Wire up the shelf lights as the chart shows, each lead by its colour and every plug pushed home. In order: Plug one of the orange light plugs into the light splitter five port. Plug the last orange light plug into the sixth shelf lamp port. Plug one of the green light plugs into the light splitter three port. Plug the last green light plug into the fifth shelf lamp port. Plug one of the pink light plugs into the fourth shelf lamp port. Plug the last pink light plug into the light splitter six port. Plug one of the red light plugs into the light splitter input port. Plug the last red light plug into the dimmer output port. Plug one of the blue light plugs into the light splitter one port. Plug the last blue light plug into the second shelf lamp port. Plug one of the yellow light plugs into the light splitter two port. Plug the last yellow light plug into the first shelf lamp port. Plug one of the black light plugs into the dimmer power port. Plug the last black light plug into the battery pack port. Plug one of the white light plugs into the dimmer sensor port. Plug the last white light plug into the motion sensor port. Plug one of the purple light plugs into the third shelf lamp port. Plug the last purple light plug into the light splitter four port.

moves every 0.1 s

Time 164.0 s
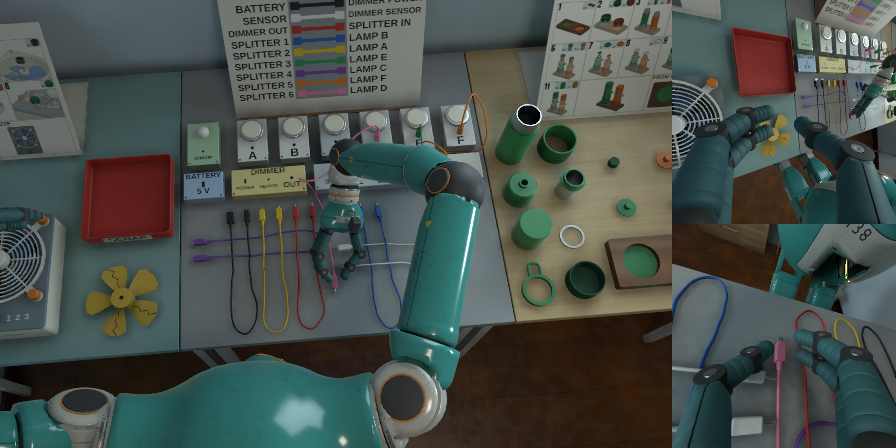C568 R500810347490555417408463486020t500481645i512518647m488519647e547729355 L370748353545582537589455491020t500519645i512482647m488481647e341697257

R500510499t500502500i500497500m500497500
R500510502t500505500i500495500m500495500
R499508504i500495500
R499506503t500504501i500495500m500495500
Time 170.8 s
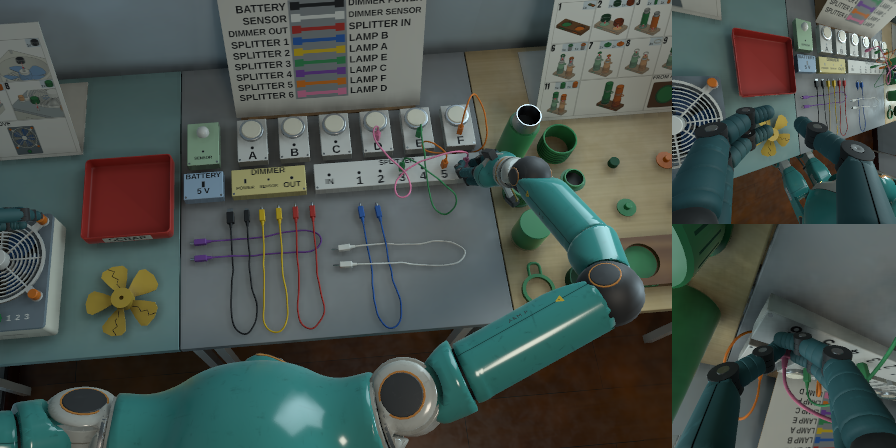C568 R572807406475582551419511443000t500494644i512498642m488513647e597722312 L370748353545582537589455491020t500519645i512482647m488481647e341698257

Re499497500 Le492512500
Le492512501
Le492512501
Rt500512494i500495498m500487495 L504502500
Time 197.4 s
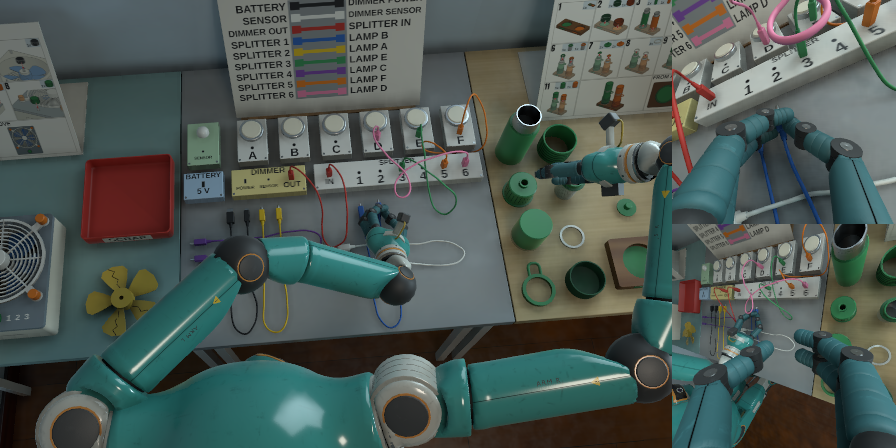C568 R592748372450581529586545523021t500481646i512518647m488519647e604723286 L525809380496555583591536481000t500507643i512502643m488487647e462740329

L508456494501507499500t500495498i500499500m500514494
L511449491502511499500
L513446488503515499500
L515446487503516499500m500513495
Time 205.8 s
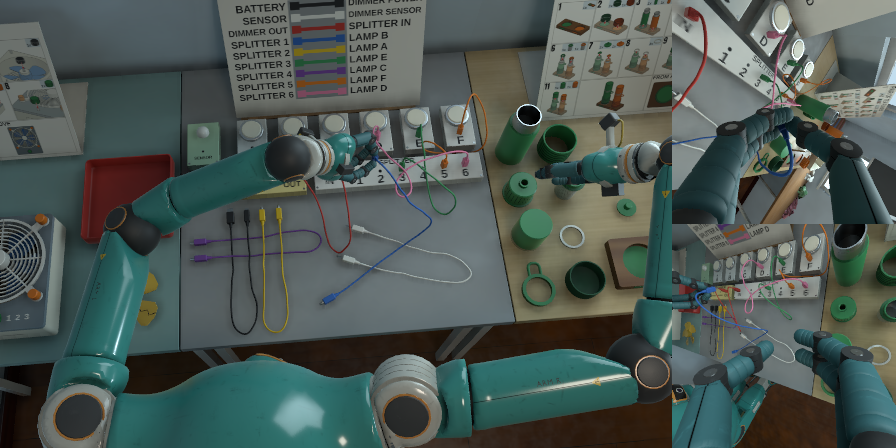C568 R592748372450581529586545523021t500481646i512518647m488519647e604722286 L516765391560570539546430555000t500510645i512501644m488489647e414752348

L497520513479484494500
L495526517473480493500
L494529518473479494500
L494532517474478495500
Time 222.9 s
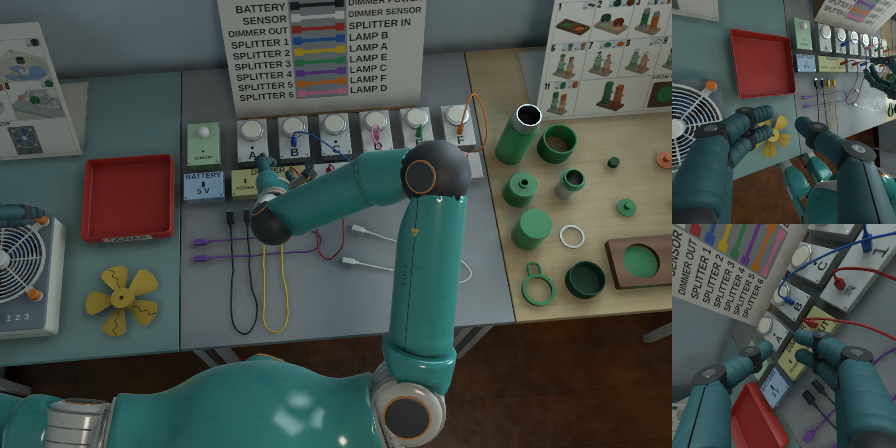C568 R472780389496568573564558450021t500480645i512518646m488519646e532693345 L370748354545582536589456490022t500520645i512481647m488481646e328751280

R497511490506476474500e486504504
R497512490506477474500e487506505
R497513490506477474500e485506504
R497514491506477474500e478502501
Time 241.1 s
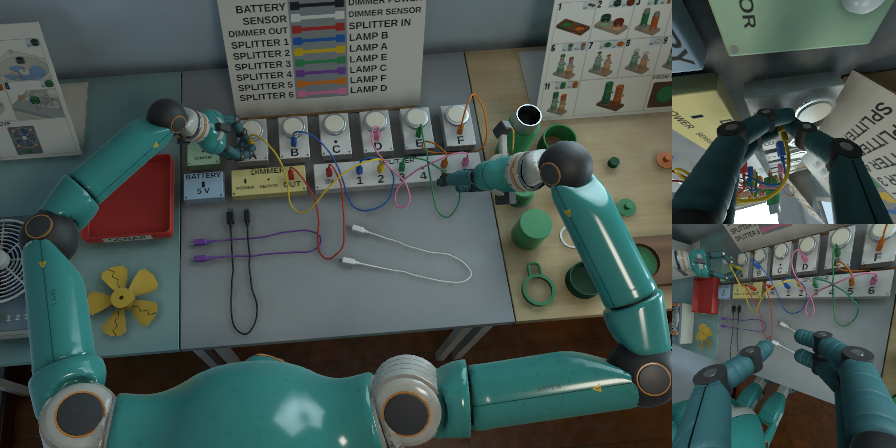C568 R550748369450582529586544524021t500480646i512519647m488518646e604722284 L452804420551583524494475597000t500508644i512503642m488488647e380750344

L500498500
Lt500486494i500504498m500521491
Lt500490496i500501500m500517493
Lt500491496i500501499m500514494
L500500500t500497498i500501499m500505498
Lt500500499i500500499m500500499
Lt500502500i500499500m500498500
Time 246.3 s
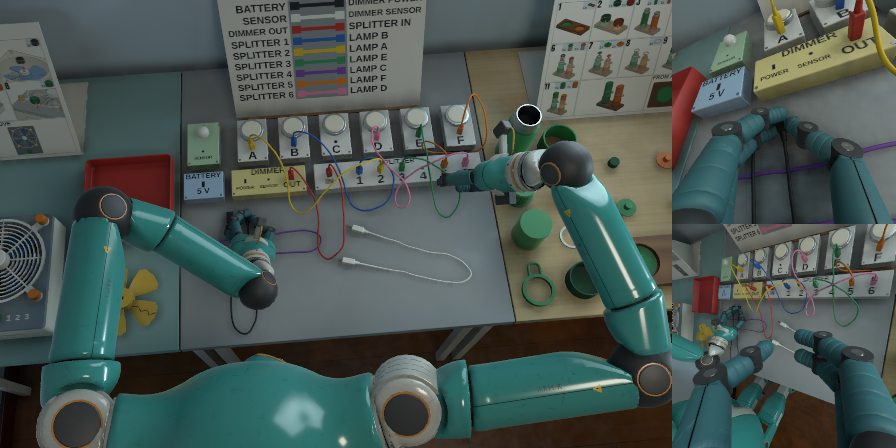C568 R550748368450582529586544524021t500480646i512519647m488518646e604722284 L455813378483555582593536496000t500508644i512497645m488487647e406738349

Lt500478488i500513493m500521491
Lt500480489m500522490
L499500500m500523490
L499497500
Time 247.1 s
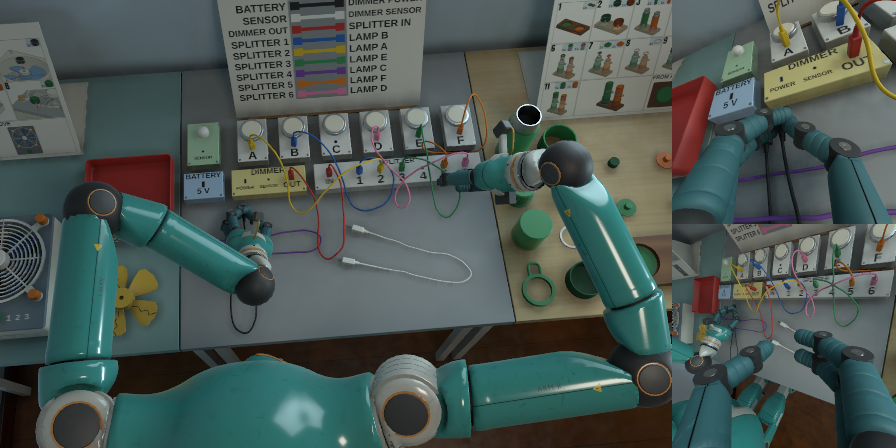C568 R550748368450582529586544524021t500480646i512519647m488518646e604722284 L454804378484556581593536493000t500507644i512500643m488486647e403731349

L495447498495508503500t500493497
Re500501500 L493444497493511504500i500501500e469448483
L492443497492513505500e465448476
L492443497493514505500t500491496i500503499m500514495e462453471
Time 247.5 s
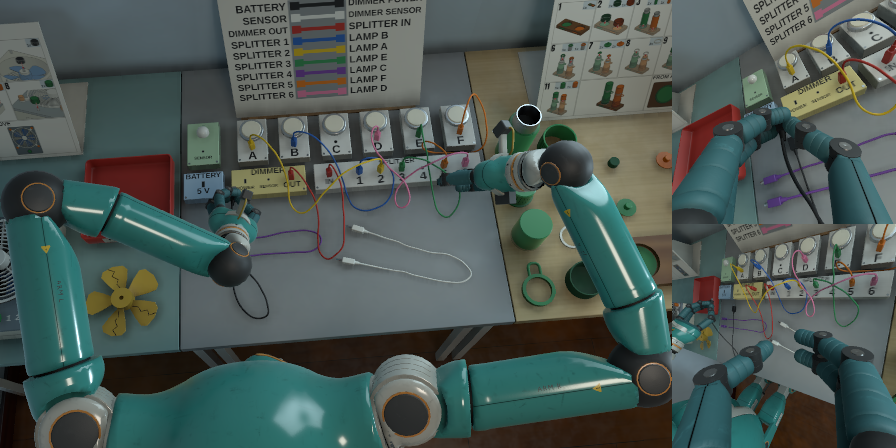C568 R550748368450582529586544524021t500480646i512519647m488518646e604722284 L451780377493563578588540475000t500507644i512498644m488486647e390709342

L492443496493514505500t500492497i500502499m500513495
L492443496493514505500
L492444497493515504500
L492444497493516504500t500492496
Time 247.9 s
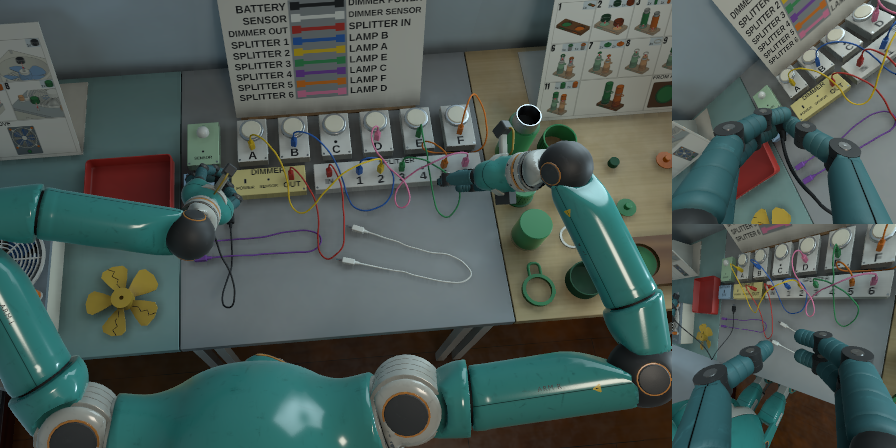C568 R550748368450582529586544524021t500480646i512519647m488518646e604722284 L448758375503569572579543456000t500508645i512499644m488487647e373695327

L491443497494516504500e473483467
L491443496495516504500
L492443496495516503500
L492445496496515503500e487501489
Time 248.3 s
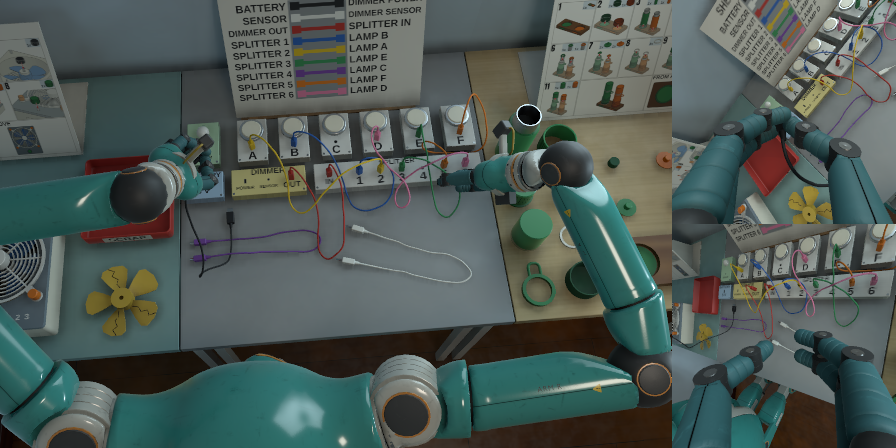C568 R550748368450582529586544524021t500480646i512519647m488518646e604722284 L445730373517576563561542433000t500507645i512499644m488487647e363690315

L492449497497513503500
L493456498497511502500t500491496i500502499m500514495
L495467498498507501500t500492497m500513495
L497479498
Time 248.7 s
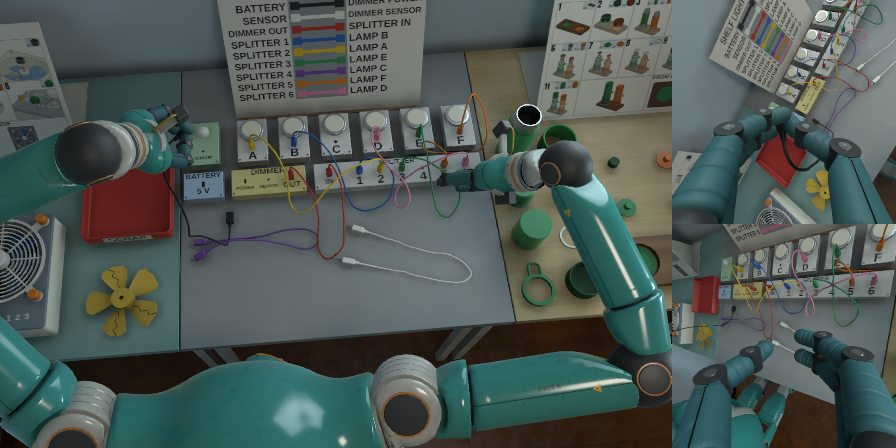C568 R550748368450582529586544524021t500480646i512519647m488518646e604722284 L442711371525579556548541422000t500508645i512499644m488487647e361689312

L499489499t500492496
hold
hold
hold
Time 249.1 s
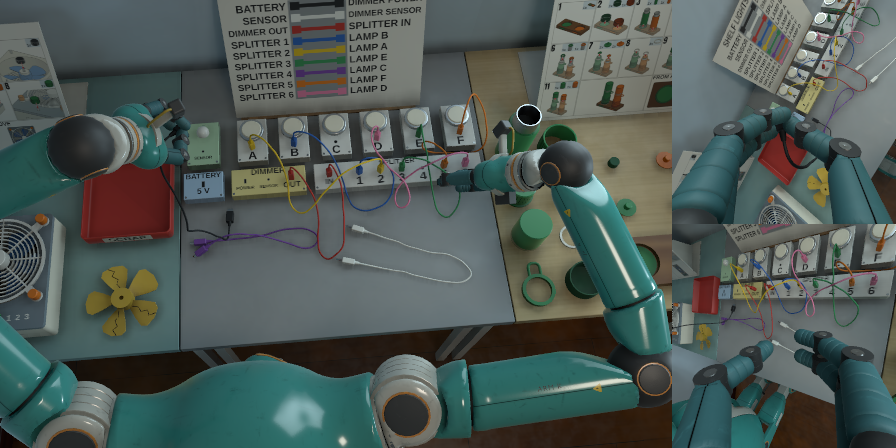C568 R550748368450582529586544524021t500480646i512519647m488518646e604722284 L441708371525579556548541422000t500508644i512499644m488487647e362688312

hold
hold
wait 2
L504495492504501497500
L509490484509501494500e492505496
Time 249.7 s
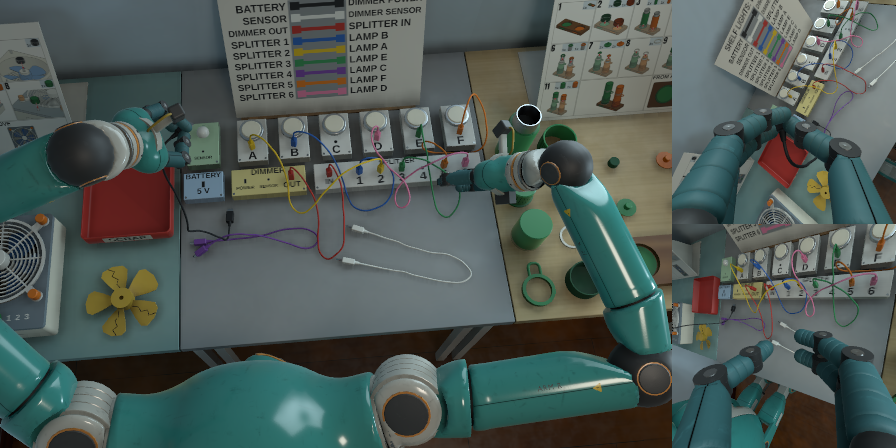C568 R550748369450582529586544524021t500480646i512519647m488518646e604722284 L443707369527576560549543424000t500508644i512499644m488487647e361688311

L512481478514500491500e490507495
L514475477516500489500
L515466475514500489500e497496492
L515459476510500492500e506493500
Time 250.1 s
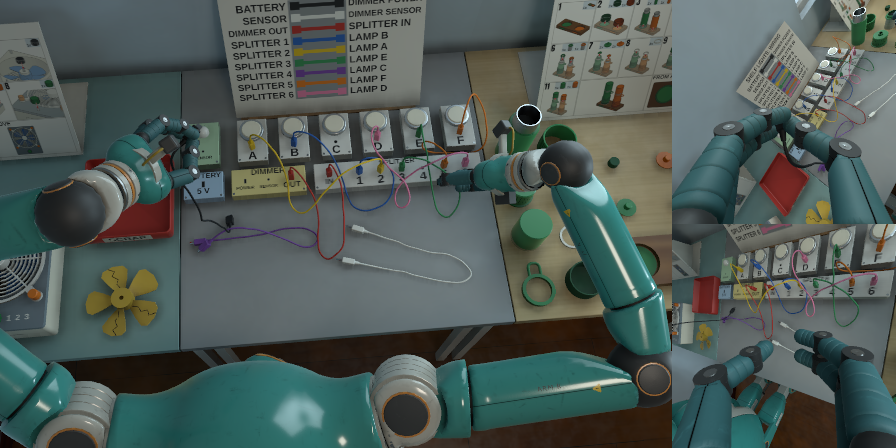C568 R550748368450582529586544524021t500480646i512519647m488518646e604722284 L449693358537556574556550434000t500508644i512499644m488487647e358689308

L510454485505500496500e514492508
L505452496e518490509
L501456500e519490509
L500464500t500493497m500514494e517492507
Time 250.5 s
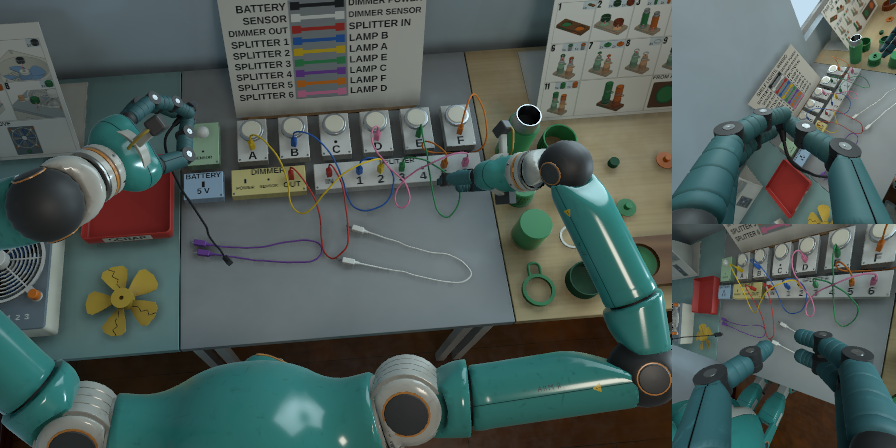C568 R550748368450582529586544524021t500480646i512519647m488518646e604722284 L451674356539554575557550435000t500508644i512499644m488487647e365685312

L501479497501500500500e510494503
L503494494
L502508493
L502520493
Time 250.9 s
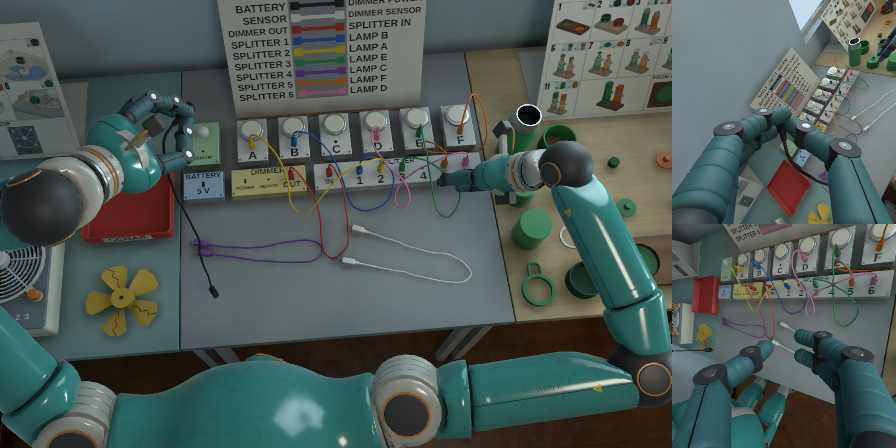C568 R550748368450582529586544524021t500480646i512519647m488518646e604722284 L452673353539553575557551435000t500508645i512499644m488487647e367683312

L502532493
L503539493
L507534497
L512527502i500501499
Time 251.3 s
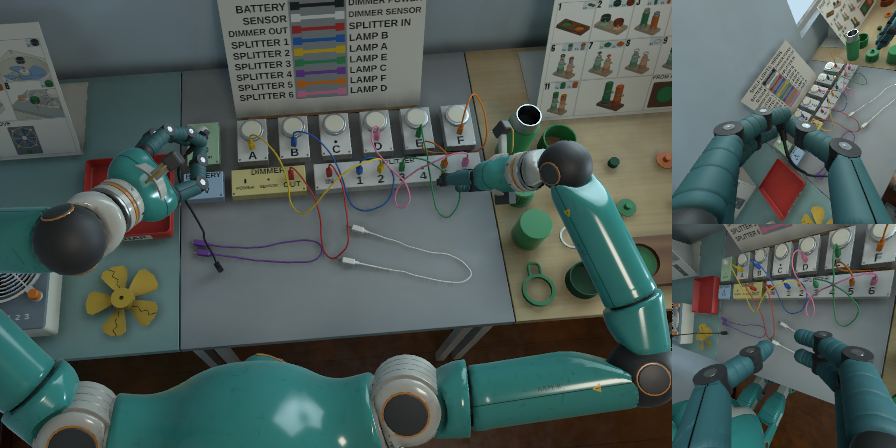C568 R550748368450582529586544524021t500480646i512519647m488518646e604722284 L454688351539553576557551435000t500508645i512499644m488487647e363688313

L518533507e506505510
L522542512499500500500e508507514
L520550516497499497500
L516554519493497493500
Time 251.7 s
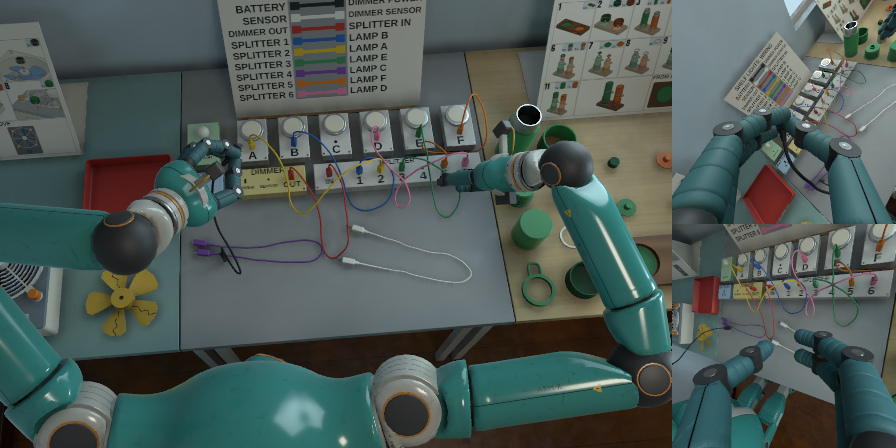C568 R550748368450582529586544524021t500480646i512519647m488518646e604722284 L463707357539554574559547434000t500508645i512499644m488487647e367692320

L510552520487494488500
L506547521483491484500
L502542520480489482500
L499538520478488481500e491525508
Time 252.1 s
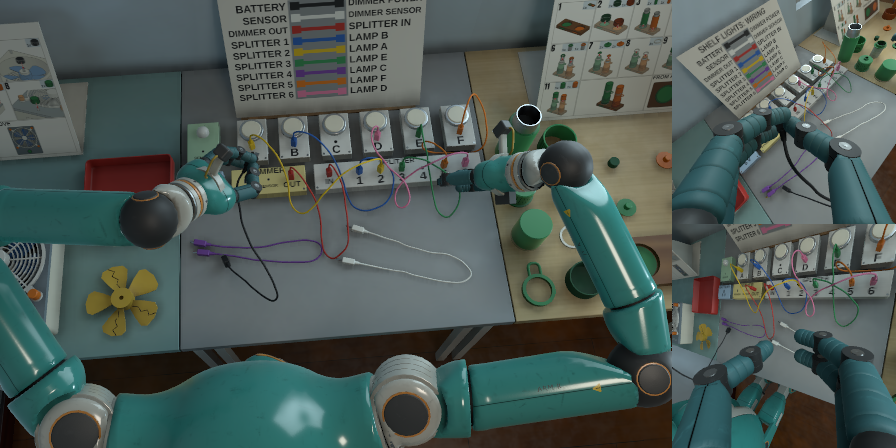C568 R550748368450582529586544524021t500480646i512519647m488518646e604722284 L465727366544563564576512436000t500508645i512499644m488487647e366704328

L497534520477487481500
L496533519477486482500
L496532518476485484500
L495531518475485485500
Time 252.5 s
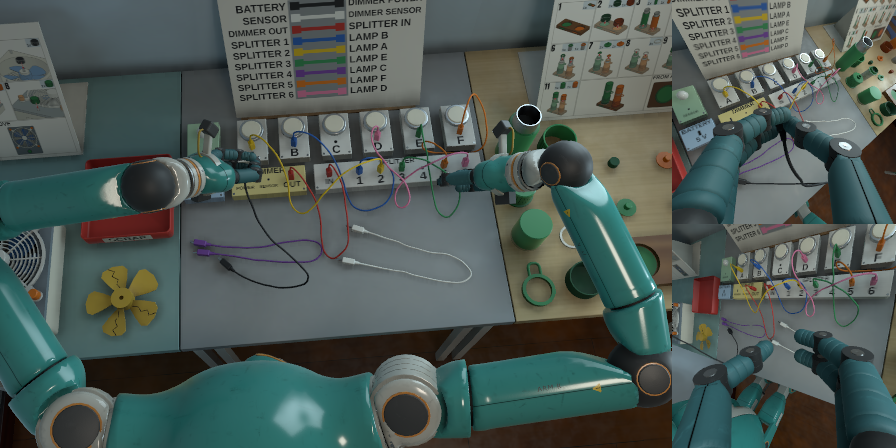C568 R550748368450582529586544524021t500480646i512519647m488518646e604722284 L464742374549572549586471457000t500508645i512499644m488487647e363714331

L494531518475484486500
L493530518475483487500
L493529518474483489500
L493529518474483490500
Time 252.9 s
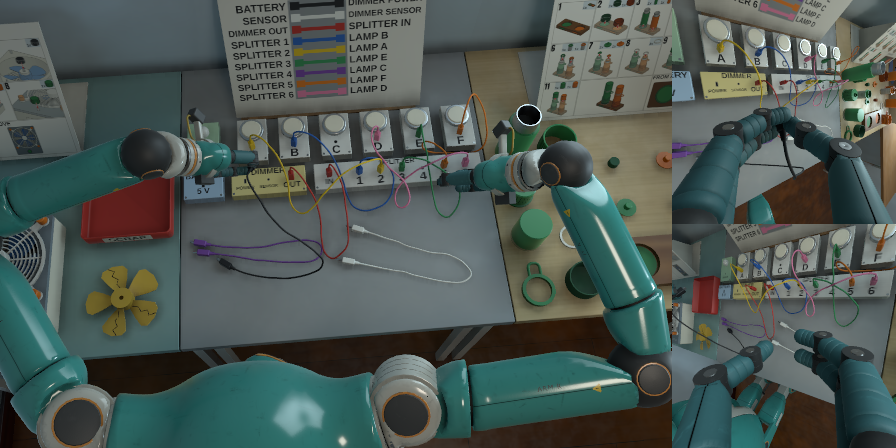C568 R550748368450582529586544524021t500480646i512519647m488518646e604722284 L461753381553578534584447491000t500508645i512499644m488487647e362724333

L492530518474482491500
L491530518474481493500e505515506
L491529518474481495500e508512507
L491529518474481495500e511515509
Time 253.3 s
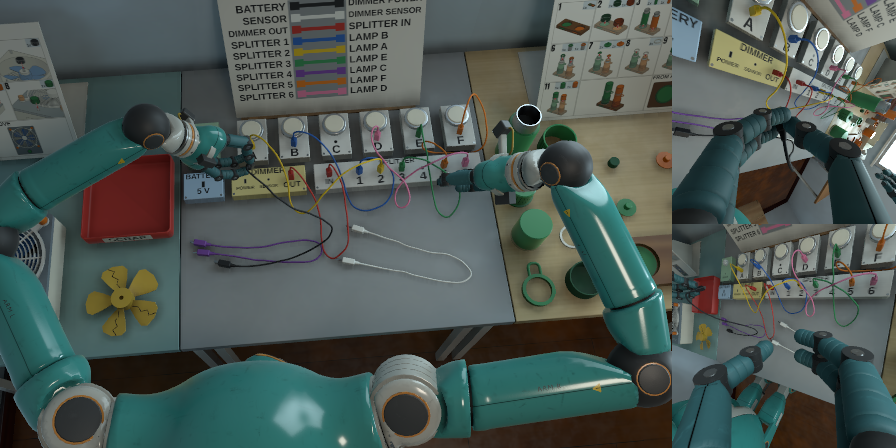C568 R550748368450582529586544524021t500480646i512519647m488518646e604722284 L457768390555582515572445542000t500508645i512499644m488487647e365731336

L490531518474481497500e512516509
L489532519474481498500e515515510
L488535519474481500500
L488538517476482501500
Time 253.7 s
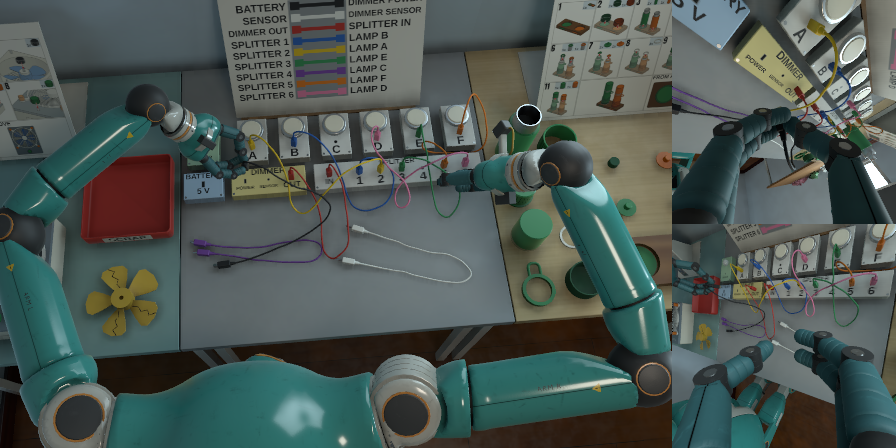C568 R550748368450582529586544524021t500480646i512519647m488518646e604722285 L452783397555583497553468579000t500508645i512499644m488487647e372738341

L489540515481486501500
L490540512487490502500
L493532508494495501500
L496523504
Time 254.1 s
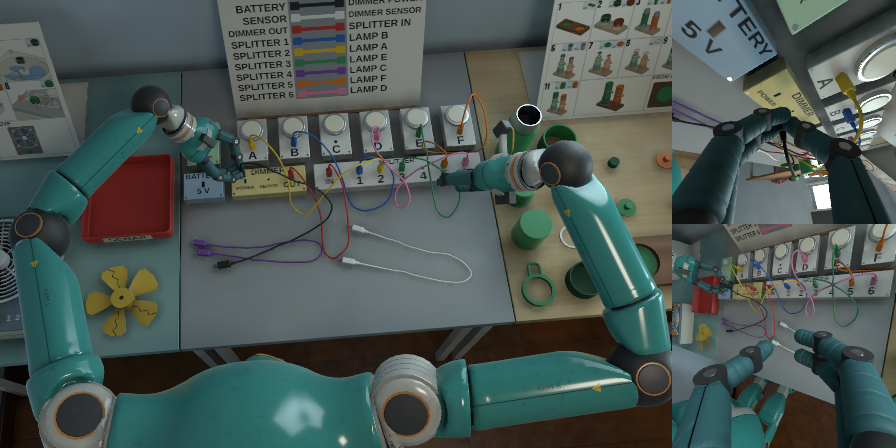C568 R550748369450582529586544524021t500480646i512519647m488518646e604722285 L449798402555583489543483589000t500508645i512499644m488487647e378747343

L499511501
L500503500500500501500
hold
L500500500
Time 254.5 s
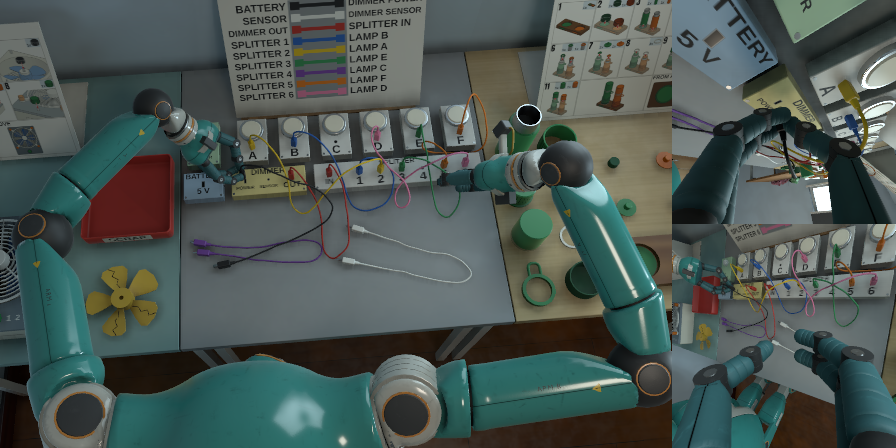C568 R550748368450582529586544524021t500480646i512519647m488518646e604722285 L449800402554583489543483589000t500508645i512499644m488487647e379748344

hold
L501503499501499499500
L502506498502498498500
L501508499
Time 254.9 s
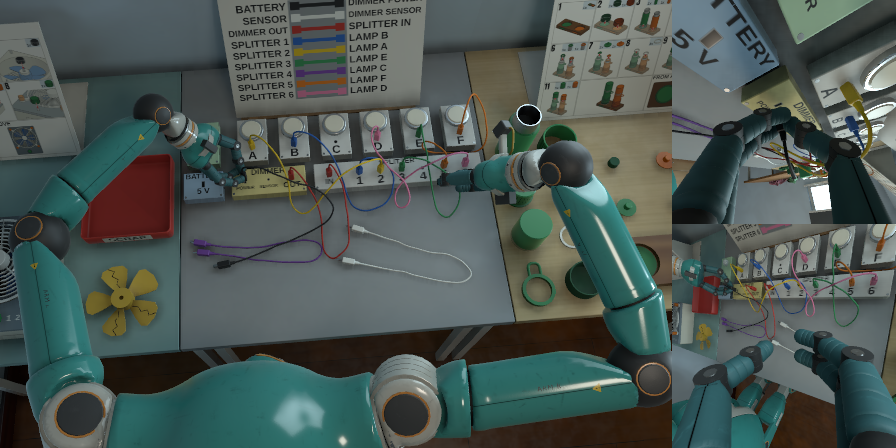C568 R550748368450582529586544524021t500480646i512519647m488518646e604722285 L449802402556583492541481589000t500508645i512499644m488487647e377749343

L500507500
L500506500
L500506500t500491496i500502499m500515494
L500507500t500489495i500504498m500516493
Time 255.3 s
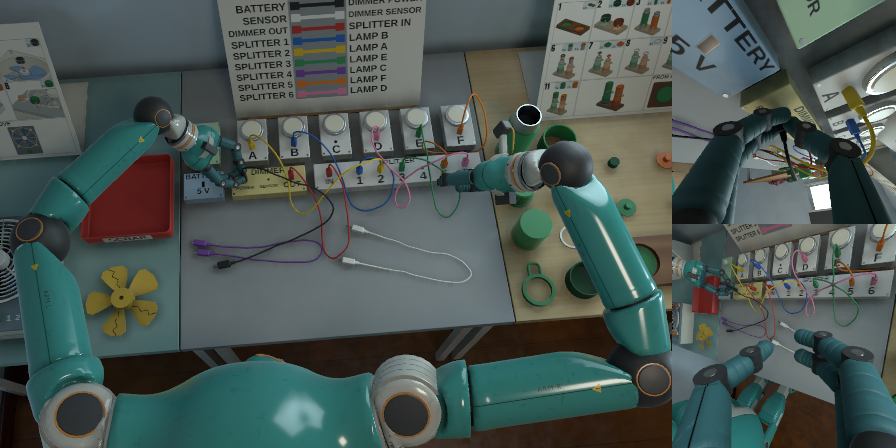C568 R550748368450582529586544524021t500480646i512519647m488518646e604722285 L449803402556582492541480589000t500508645i512499644m488487647e377750343

L500508500t500486493i500506497m500518492
L500510500t500484492i500508496m500520491
L500511499t500482491i500509496m500521490
L500512499t500480489i500510495m500523489
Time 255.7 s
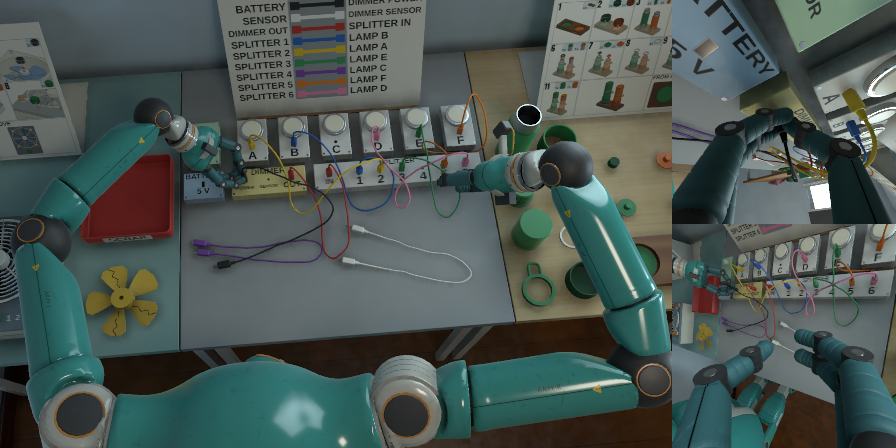C568 R550748368450582529586544524021t500480646i512519647m488518646e604722285 L449804402557582492541480589000t500507644i512501643m488488646e377751343

L500514499
hold
Lt500479488m500521491
L500504500
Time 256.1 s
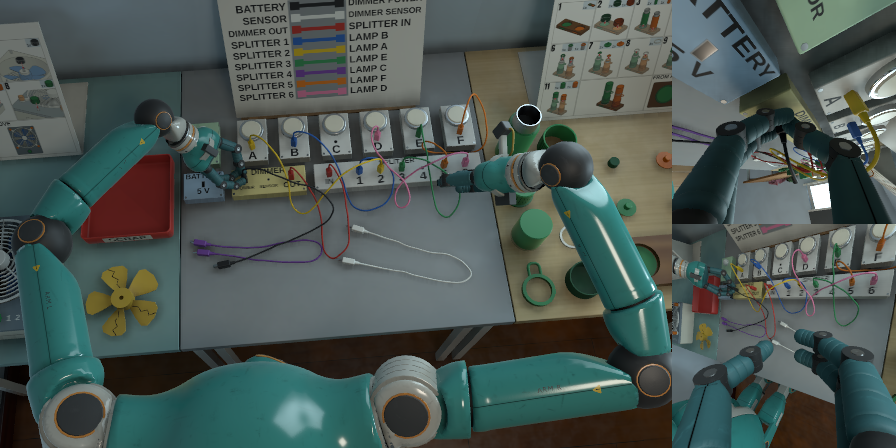C568 R550748368450582529586544524021t500480646i512519647m488518646e604722285 L449805402557582492541480589000t500507644i512502643m488487646e377751343

L500497499
L500497499
L500498500t500481490i500507496m500520491
Lt500484491i500505497m500519492
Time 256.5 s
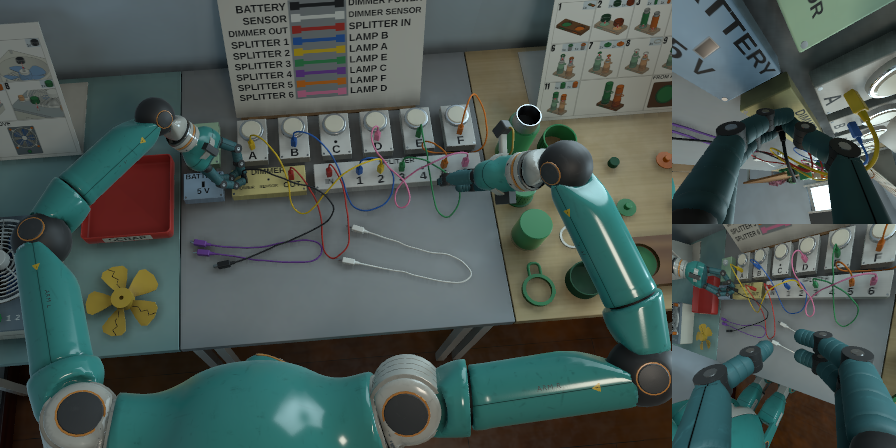C568 R550748368450582529586544524021t500480646i512519647m488518646e604722285 L449804402556582492541481589000t500507644i512502643m488487647e377751343

Lt500483490m500520491
Lt500486493m500516494
Lt500495498i500502499m500506498
Lt500501500i500499500m500499500
Lt500502500i500498500m500498500
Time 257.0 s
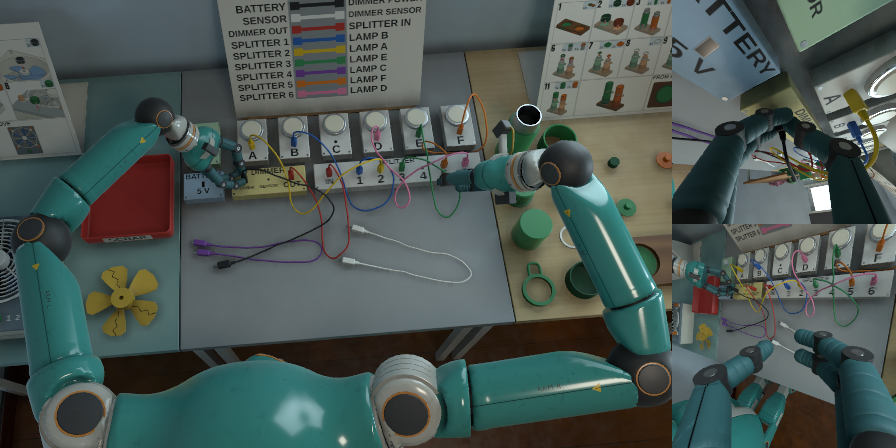C568 R550748368450582529586544524021t500480646i512519647m488518646e604722285 L449804402556582492541481589000t500508645i512500643m488485648e377750343

L499498500t500500499i500501500m500501500
L496491500t500500499i500499500m500500499
L493481500t500506500i500492501m500495499
L489468497500500501500t500511501i500485502m500491499
